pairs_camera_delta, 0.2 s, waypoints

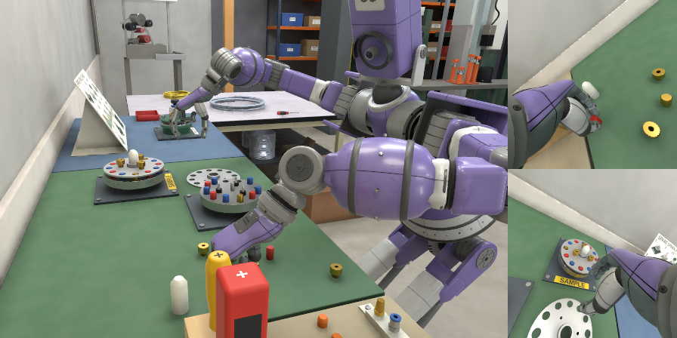R -184 -103 1103, -2 94 34, -100 -2 -1, 57, tips 15 11 125, 24 83 126, 6 83 126, -10 40 66. L -31 189 627, -3 94 34, 95 -8 29, 9, tips 15 -33 124, 24 -57 126, 6 -57 126, -10 -42 59. Base. Camera 436, 2 -94 -34

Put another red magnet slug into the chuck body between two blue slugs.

R: position x=+0 y=+0 z=+0 grip=+1 thumb thumb_x=+0 thumb_y=+0 thumb_z=+0 index index_x=+0 index_y=+0 index_z=+0 middle middle_x=+0 middle_y=+0 middle_z=+0 ring ring_x=+0 ring_y=+0 ring_z=+0 | L: position x=+5 y=-28 z=+44 rotation rx=-0.1 ry=+0.0 rz=-0.1 grip=-9 thumb thumb_x=+0 thumb_y=-7 thumb_z=-2 index index_x=-1 index_y=+4 index_z=-2 middle middle_x=+0 middle_y=+4 middle_z=-1 ring ring_x=+0 ring_y=-1 ring_z=-1 | base forward=+0 left=+0 turn_left=+0.0
